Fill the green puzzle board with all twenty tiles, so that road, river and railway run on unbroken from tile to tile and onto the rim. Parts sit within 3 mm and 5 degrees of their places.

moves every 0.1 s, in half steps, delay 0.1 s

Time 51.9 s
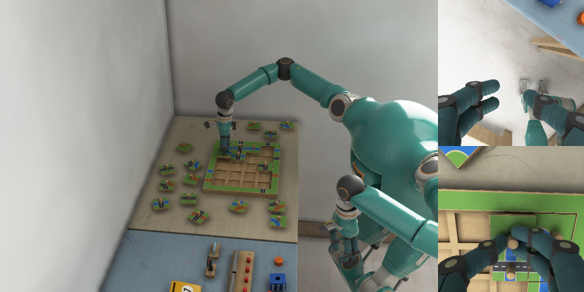C534 R497786673498600503507497600003t500488645i512509647m488508647e560716710 L577763506500600500465500594027t500523645i512479646m488479646e632714455

R500514500
R500514500
hold
hold
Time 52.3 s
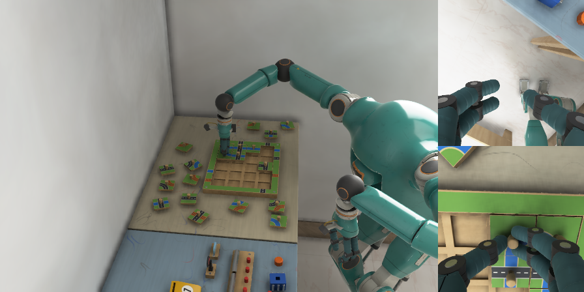C534 R497789673498600503507497600003t500488645i512509647m488508647e560717710 L577763506500600500465500594027t500523645i512479646m488479646e632714455

hold
R500502500t500501500i500499500m500499500
Rt500501500i500499500m500499500
R500500500t500498500i500502500m500502500
R500494500t500497500i500503500m500503500
R500478500t500496500i500505500m500505500
R497462500t500492500i500509500m500511500
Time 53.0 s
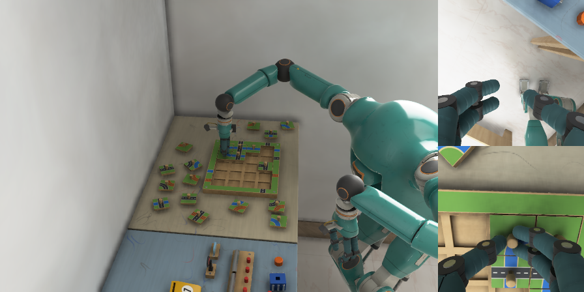C534 R497788673498600503507497600007t500486645i512511647m488510647e560717710 L577763506500600500465500594027t500523645i512479646m488479646e632714455

R486456495t500492500i500510500m500511500
R473460490498500499500
R451478479497500498500e461540472
R429494471e441556452
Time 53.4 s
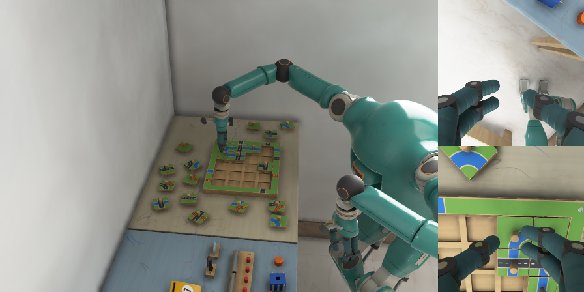C534 R491779671499600502507498600026t500478645i512521647m488521647e556719707 L577763506500600500465500594027t500523645i512479646m488479646e632714455

R414500465498500499500
R406502462498498499500
R414508465
R427518467
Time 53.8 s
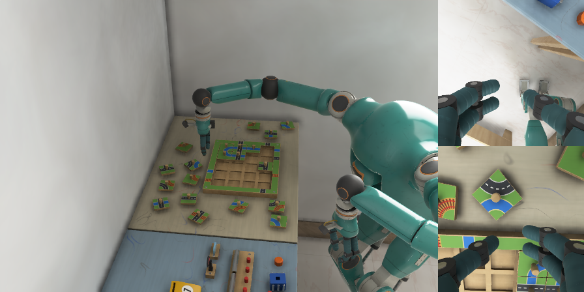C534 R472780664500600500507500600027t500477645i512521647m488521647e541730690 L577763506500600500465500594027t500523645i512479646m488479646e632714455

R449526478502500501500
R469528488
R485520497
hold
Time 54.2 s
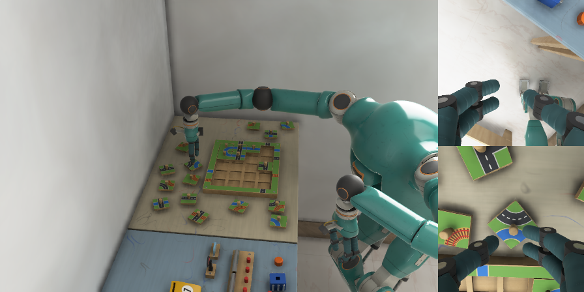C534 R465785661501600500507500600027t500477645i512521647m488521647e536733681 L577763506500600500465500594027t500523645i512479646m488479646e632714455

hold
hold
R499512502t500505500i500495500m500494500
R498524503
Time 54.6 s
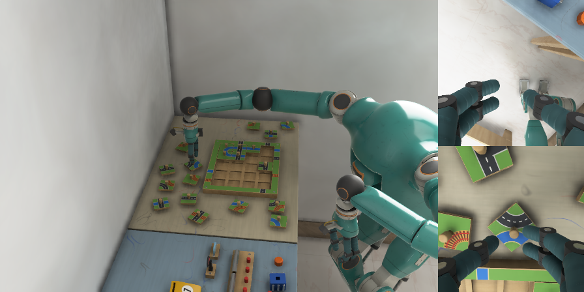C534 R464785661500600500507500600027t500477645i512521647m488521647e536733681 L577763506500600500465500594027t500523645i512479646m488479646e632714455

R498526503t500505500i500495500m500494500
R499520502t500505500i500494500m500494500
R500514500t500505500i500495500m500494500
R501508498t500505500i500494500m500494500
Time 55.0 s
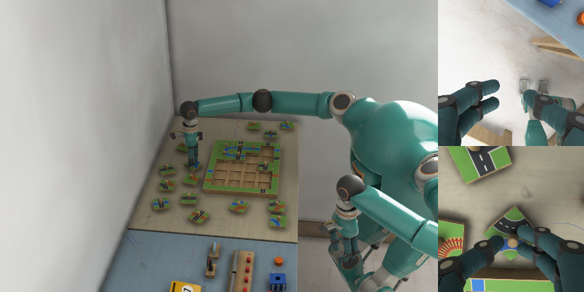C534 R464790661500600500507500600011t500485645i512514647m488512647e536736680 L577763506500600500465500594027t500523645i512479646m488479646e632714455

Rt500505500i500494500m500494500
R500500500t500505500i500494499m500494499
Rt500500501i500494499m500495499
Rt500502499i500498499m500497499
hold
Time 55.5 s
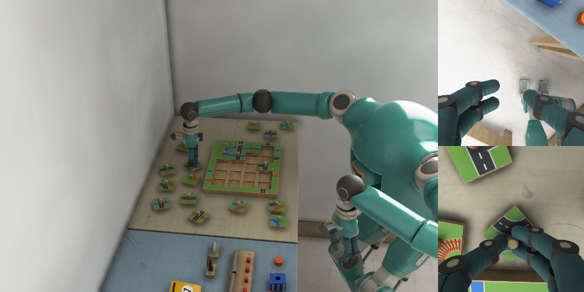C534 R464791661500600500507500600003t500488646i512508647m488507647e536736681 L577763506500600500465500594027t500523645i512479646m488479646e632714455

R500496500
R500484500
R501468498500498500500
R511458498500486500500
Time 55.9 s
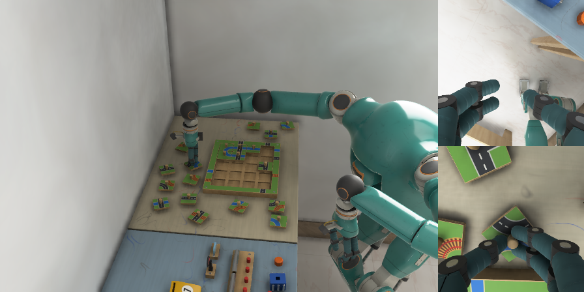C534 R464788661500600500506500600003t500488646i512509647m488507647e536735681 L577763506500600500465500594027t500523645i512479646m488479646e632714455

R526454499500472500500
R546458498500448500500e525474548
R564466497498426499500
R578480494498410499500
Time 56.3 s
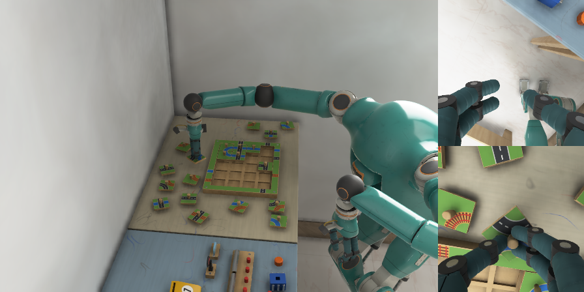C534 R471779660499600501478499597003t500488646i512509647m488507647e541729690 L577763506500600500465500594027t500523645i512479646m488479646e632714455

R588492494498398499500
R592496492498394499500
R592498492498394499500
R593500493498392499500e552448545
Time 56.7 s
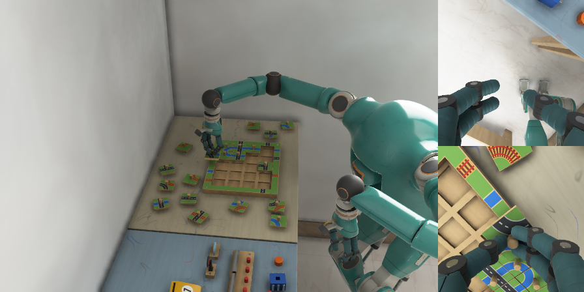C534 R490777659499600501417498556003t500488646i512509647m488507647e552723703 L577763506500600500465500594027t500523645i512479646m488479646e632714455

R592500495498392499500e552438540
R591500494498394496500e549426528
R589500493500396497500e548424519
R579498493498406499500
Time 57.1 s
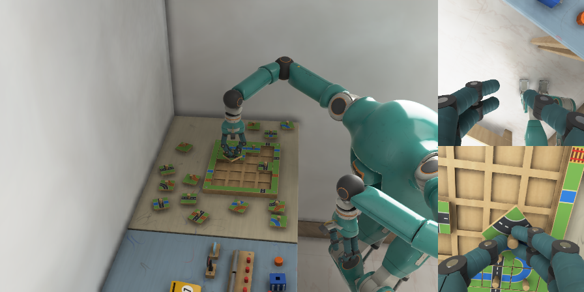C534 R507777657499600501401499489003t500488646i512509647m488507647e560712709 L577763506500600500465500594027t500523645i512479646m488479646e632714455

R568500495498420499500
R548510495498444499500
R530522497498466499500
R513534499498484499500
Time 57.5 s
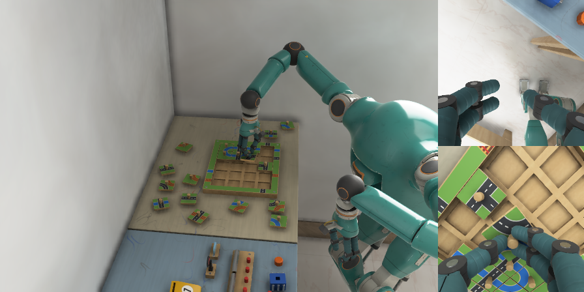C534 R523779655499600501425500433003t500488646i512509647m488507647e568698710 L577763506500600500465500594027t500523645i512479646m488479646e632714455

R504540501
R500526500
hold
hold
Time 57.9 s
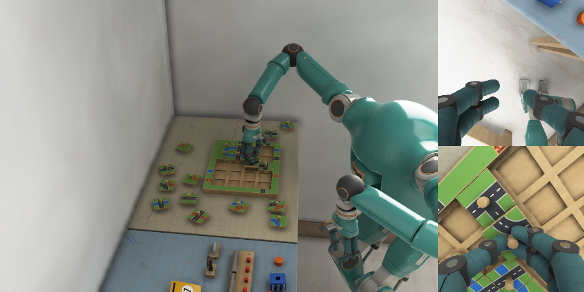C534 R524785655500600500428500430003t500488646i512509647m488507647e567701710 L577763506500600500465500594027t500523645i512479646m488479646e632714455

hold
R498502499499496504500
R498502499499494509500
R500506500500496507500
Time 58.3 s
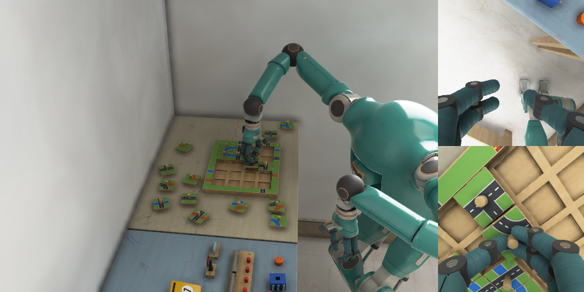C534 R524785655498600500430498429003t500488646i512509647m488507647e567701710 L577763506500600500465500594027t500523645i512479646m488479646e632714455

R500508500
R500512500
R500512500
R500514500
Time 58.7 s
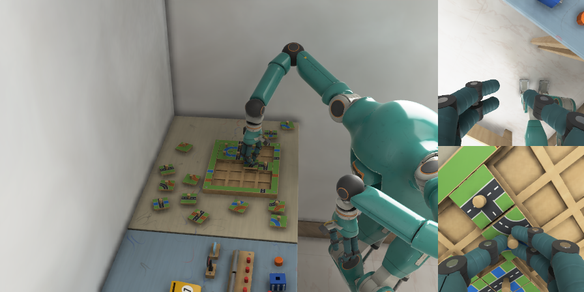C534 R524788655495600500431497428003t500488646i512509647m488507647e567701710 L577763506500600500465500594027t500523645i512479646m488479646e632714455

R500514500
hold
hold
hold
R500502500t500501499i500500499m500500499 L484500508
